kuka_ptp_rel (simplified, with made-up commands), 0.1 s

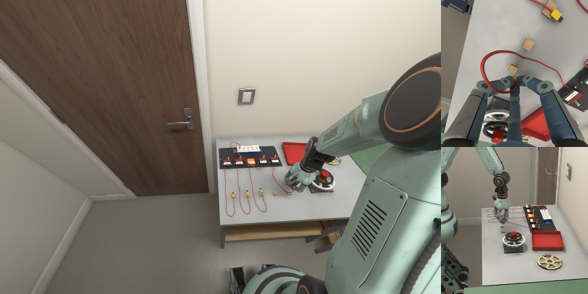R joints 22 19 124 6 30 -26, 355 -145 73, 0 0 -100, 100 -1 0, 1, tips 0 -8 146, 8 6 146, -5 4 145. Torso joints 287. Base. Camera 51 205 688, 67 -4 -74, -6 -100 0

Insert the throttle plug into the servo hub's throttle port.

PTP_REL {A1 -1.04, A2 -0.49, A3 -2.21, A4 -0.02, A5 2.97, A6 2.51}
GRIP(0.0)
SET_thumb({thumb_x 0.0, thumb_y -1.5, thumb_z 0.5})
SET_index({index_x 1.1, index_y 0.9, index_z 1.0})
SET_middle({middle_x -2.0, middle_y 1.0, middle_z 1.0})
